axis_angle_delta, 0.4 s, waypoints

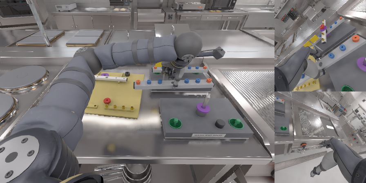R 459 -328 351, 0 0 -100, 100 0 0, 96, tips 15 -12 123, 21 106 124, 4 106 125, -13 107 122, -28 104 102. L 555 246 172, 0 0 -100, -76 -64 0, 31, tips 15 -22 124, 23 -68 125, 6 -68 126, -10 -42 56, -22 -42 51. Base. Head 41 39. Camera 115 57 500, 58 51 -64, 66 -75 0

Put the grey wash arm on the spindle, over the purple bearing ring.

right position: -0.1 0.0 0.0; rotation: 0.73 -0.66 0.16 0.1
left position: 4.5 -13.3 1.5; rotation: -0.25 -0.22 0.94 1.0; gripper: 1.6; thumb: 0.1 -2.2 -0.6; index: 0.0 1.1 -0.3; middle: 0.0 1.1 -0.4; ring: 0.0 0.0 0.0; little: 0.0 0.0 0.0
base: 0.0 0.0 0.0
